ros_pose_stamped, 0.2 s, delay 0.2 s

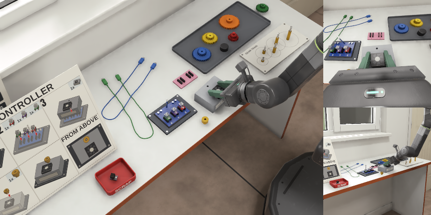R 518 192 796, 82 -6 -58, -7 -100 0, 39. Camera 64 1062 1980, 37 -47 -80, -79 -61 0
pose: {position: {x: 0.5181, y: 0.1921, z: 0.7960}, orientation: {x: 0.887, y: -0.033, z: 0.461, w: 0.018}}
gripper: {position: 0.0388}

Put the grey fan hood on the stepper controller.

pose: {position: {x: 0.5200, y: 0.1955, z: 0.8417}, orientation: {x: 0.887, y: -0.032, z: 0.460, w: 0.018}}
gripper: {position: 0.0010}
